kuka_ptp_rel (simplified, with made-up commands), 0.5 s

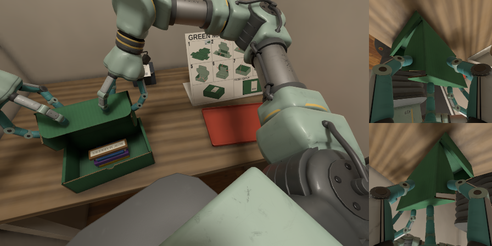R joints 104 42 -85 109 -96 88 42, 469 -93 1010, 7 44 -90, -100 0 -8, 70, tips 0 -43 146, 37 24 146, -37 21 146. L joints 96 30 -75 88 -103 110 0, 503 65 1009, -13 -41 -90, 90 -44 7, 74, tips 0 44 146, 40 -25 147, -38 -22 147. Torso joints 269. Base. Head -36 49. Camera 90 -47 1302, 53 -39 -75, -59 -81 0

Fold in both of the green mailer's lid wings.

R: PTP_REL {A1 -1.70, A2 0.92, A3 -1.41, A4 15.08, A5 -9.80, A6 -5.09, A7 5.52}
R: GRIP(72.8)
R: SET_thumb({thumb_x 0.0, thumb_y -1.2, thumb_z 0.6})
R: SET_index({index_x 1.5, index_y -0.3, index_z 1.1})
R: SET_middle({middle_x -2.1, middle_y 1.4, middle_z 0.9})
L: PTP_REL {A1 -5.03, A2 6.57, A3 2.09, A4 19.83, A5 -4.47, A6 -8.34, A7 4.32}
L: GRIP(73.5)
L: SET_thumb({thumb_x 0.0, thumb_y 0.9, thumb_z 0.8})
L: SET_index({index_x -0.3, index_y 2.3, index_z 0.8})
L: SET_middle({middle_x -1.0, middle_y -0.7, middle_z -0.2})
